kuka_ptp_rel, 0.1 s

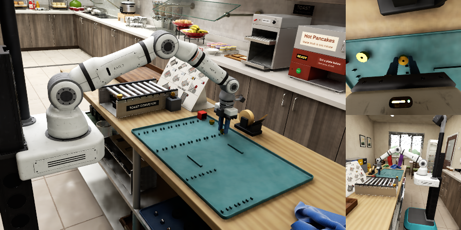R joints 9 61 64 0 55 -10, 745 -105 27, 0 0 -100, 2 -100 0, 27. Torso joints 582. Base. Camera -152 -1054 635, 50 77 -39, 85 -52 6

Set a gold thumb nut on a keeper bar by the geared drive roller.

PTP_REL {A1 -0.01, A2 -1.13, A3 0.18, A4 0.00, A5 0.92, A6 0.01}
GRIP(0.0)
